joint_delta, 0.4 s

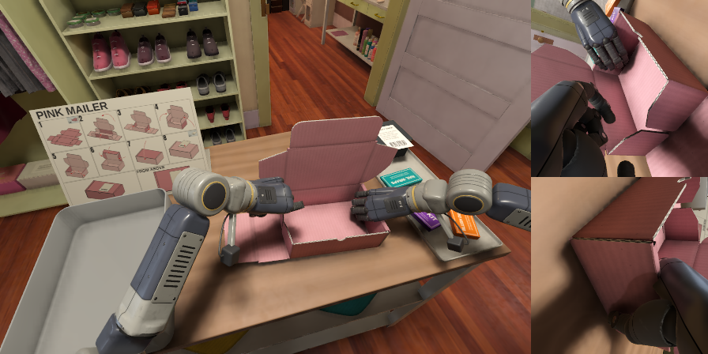R joints 62 69 -99 108 68 -42 -58, 492 -134 23, 61 -7 -79, -2 99 -10, 5, tips 17 51 123, 20 71 125, 4 69 124, -13 67 121, -28 69 109. L joints 54 59 -66 105 83 -76 -61, 480 127 111, 43 -7 -90, 6 100 -5, 28, tips 16 -17 107, 16 -77 108, 6 -43 74, -10 -40 66, -21 -39 59. Torso joints 510. Base. Camera 154 183 584, 68 -8 -73, -18 -98 -5

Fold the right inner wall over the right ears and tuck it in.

R504491487491479510491495t500512494i500494499m500497499r500499500l500500500 L497536541289653347417501t500501500i499500500m500500500r500500500l500500500 B500500500
